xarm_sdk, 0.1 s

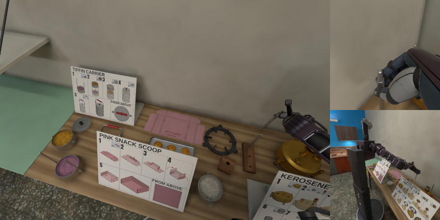R 485 -541 270, 68 9 -73, 5 -100 -7, 5, tips 13 29 104, 20 47 105, 5 48 105, -9 35 47, -18 35 43. Base. Camera 126 -11 818, 62 -5 -78, -8 -100 0
arm.set_servo_cartesian([485.4, -541.4, 270.4, -174.5, -42.7, -0.7])
arm.set_gripper_position(56)
arm.move_thumb(12.5, 29.5, 104.3)
arm.move_index(19.6, 47.0, 105.4)
arm.move_middle(5.4, 47.7, 104.9)
arm.move_ring(-8.7, 35.0, 47.0)
arm.move_little(-18.3, 34.7, 42.5)
base.move(0.0, 0.0, 0.0)

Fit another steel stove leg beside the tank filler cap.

arm.set_servo_cartesian([455.9, -565.9, 267.6, -175.0, -41.7, -11.0])
arm.set_gripper_position(0)
arm.move_thumb(13.9, 42.8, 100.1)
arm.move_index(18.1, 39.3, 102.6)
arm.move_middle(5.0, 41.8, 102.1)
arm.move_ring(-8.8, 35.2, 46.9)
arm.move_little(-18.0, 34.8, 42.4)
base.move(-0.1, -0.1, 0.0)
